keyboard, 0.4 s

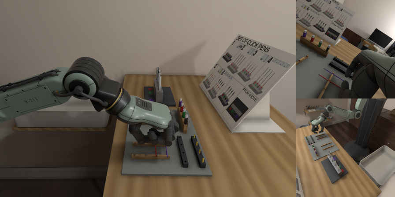R 37 353 459, 19 97 12, 98 -19 2, 3, tips 23 40 129, 24 72 131, 8 52 89, -13 48 80. Camera 1225, 1 43 90, 100 -3 0

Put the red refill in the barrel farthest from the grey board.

> f8 w1
